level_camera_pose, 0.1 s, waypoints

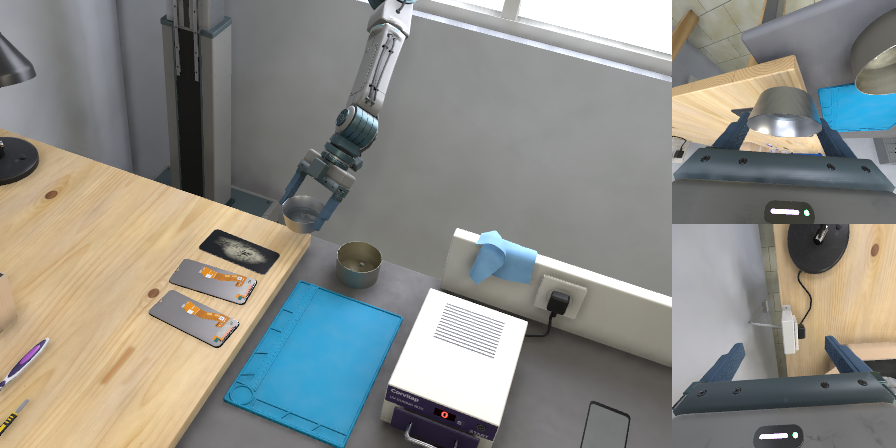R -831 775 1238, 0 100 0, 93 0 -37, 110. L 22 989 1187, -48 75 -46, 69 0 -72, 88. Camera 1060, 6 65 76, 100 -9 0
R292694559500600500593500463110 L505747547452575454569500428088

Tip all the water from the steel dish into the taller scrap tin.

L531748540447575460560499420078
